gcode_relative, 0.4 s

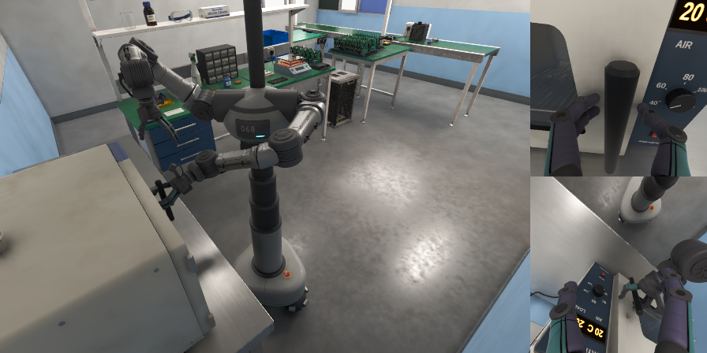R 272 -233 290, 0 0 -100, 0 100 0, 83, tips 0 -50 96, 8 49 97, -8 49 97. L 403 -215 177, 71 -67 -22, -69 -73 1, 38, tips 0 25 96, 8 -24 97, -8 -24 97. Camera 879 166 641, -78 -14 -61, -14 99 -5

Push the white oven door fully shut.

T2 G91 G1 X1.4 Y-1.3 Z-0.3 A0.0 B0.0 C0.5 S35.6
T2 M100 (thumb) 0.0 -2.2 0.0
T2 M100 (index) 0.0 1.7 -0.1
T2 M100 (middle) 0.0 2.1 0.1
